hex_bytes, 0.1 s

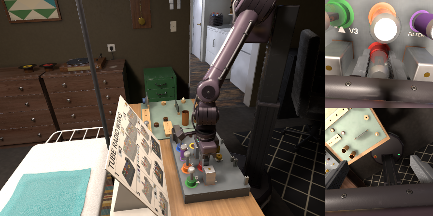R 71 21 1226, 0 100 0, 37 0 93, 110. L 127 531 563, 0 100 0, -11 0 99, 30. Base. Camera 595, -2 46 89, 100 5 0

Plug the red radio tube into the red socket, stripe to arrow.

7FC80C8008008008000007F880581F800800800FF5800800800
